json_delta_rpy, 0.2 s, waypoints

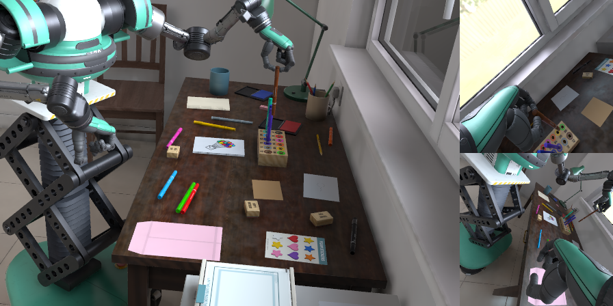R 349 -259 199, 0 -1 -100, -17 99 -1, 14, tips 18 26 107, 17 67 108, 7 43 74, -10 40 66, -22 39 59. L 522 347 308, 9 -4 -100, -97 -23 -7, 2, tips 18 -34 106, 19 -57 108, 6 -45 63, -10 -43 57, -22 -42 52. Base. Camera 1144 -1043 780, -43 79 -44, 86 51 8

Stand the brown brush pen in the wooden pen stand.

{"right": {"position": {"x": 0.0, "y": 0.3, "z": -0.4}, "rotation": {"roll": 0.2, "pitch": 0.0, "yaw": 0.0}, "grip": 0.16, "thumb": {"thumb_x": 0.0, "thumb_y": 0.1, "thumb_z": 0.0}, "index": {"index_x": -0.1, "index_y": -0.5, "index_z": 0.0}, "middle": {"middle_x": 0.0, "middle_y": 0.1, "middle_z": -0.6}, "ring": {"ring_x": -0.1, "ring_y": 0.1, "ring_z": -0.4}, "little": {"little_x": 0.5, "little_y": 0.2, "little_z": -0.3}}, "left": {"position": {"x": -4.5, "y": 0.0, "z": -65.1}, "rotation": {"roll": 0.1, "pitch": 0.0, "yaw": -0.1}, "grip": 0.00, "thumb": {"thumb_x": 0.1, "thumb_y": -2.9, "thumb_z": -1.8}, "index": {"index_x": 0.5, "index_y": 5.3, "index_z": -3.0}, "middle": {"middle_x": 0.0, "middle_y": 0.6, "middle_z": -0.4}, "ring": {"ring_x": 0.5, "ring_y": 0.5, "ring_z": -0.8}, "little": {"little_x": 0.4, "little_y": 0.0, "little_z": 0.1}}, "base": {"forward": -0.8, "left": -0.5, "turn_left": 0.0}}
